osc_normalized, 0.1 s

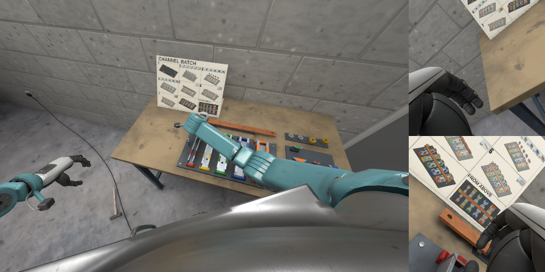R 558 -130 65, 12 -8 -99, 82 -56 14, 11, tips 18 28 106, 17 65 108, 6 43 74. L 402 380 136, 13 -3 -99, -96 26 -14, 50, tips 15 -14 125, 21 -79 126, 4 -79 125. Base. Head -15 55. Camera 110 -19 639, 55 -15 -82, -26 -97 0

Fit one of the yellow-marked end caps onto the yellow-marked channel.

[-0.081, -0.096, 0.044, 0.035, 0.018, 0.027, 0.76, 0.000, 0.000, 0.000, 0.000, 0.000, 0.000, 0.000, 0.000, 0.000, 0.000, 0.000, 0.000, 0.000, 0.000, 0.000, -0.05, 0.000, 0.000, 0.000, 0.000, 0.000, 0.000, 0.000, 0.000, 0.000, 0.000, 0.000, 0.000, 0.000, 0.000]
